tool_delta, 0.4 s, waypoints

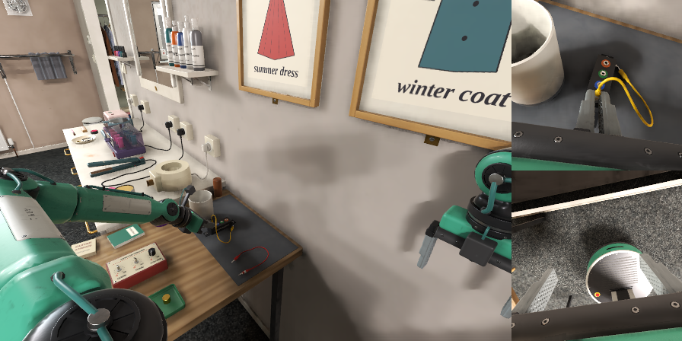R 349 365 300, 0 100 0, 61 0 -79, 110. L -167 591 736, 52 66 54, 72 0 -70, 7. Camera 632, 0 45 89, 100 0 0

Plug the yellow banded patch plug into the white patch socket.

R500500500500500500500 L500500500500500500514
